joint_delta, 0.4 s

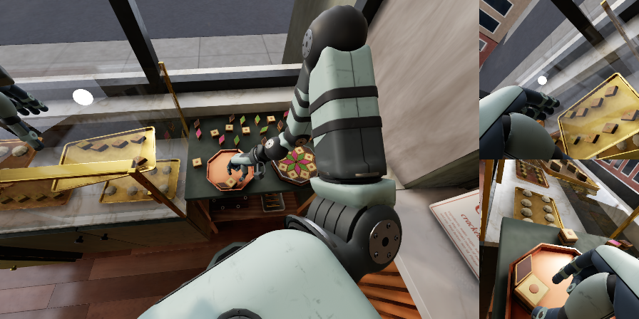R joints 129 20 -17 135 -44 14 -54, 366 -162 45, -16 33 -93, 89 45 1, 21, tips 13 16 104, 13 62 105, 5 36 61, -9 34 55. L joints 163 30 54 105 66 -26 -19, 471 167 393, 0 0 -100, -100 0 0, 81, tips 13 10 103, 18 -89 104, 3 -89 105, -11 -90 102. Torso joints 837. Base. Head -30 58. Camera 114 -34 616, 46 -26 -85, -50 -87 0

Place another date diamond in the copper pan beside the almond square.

R551560357435472365431500t500501500i500501500m500500501r500500500 L500500500499500500499500 B500500500
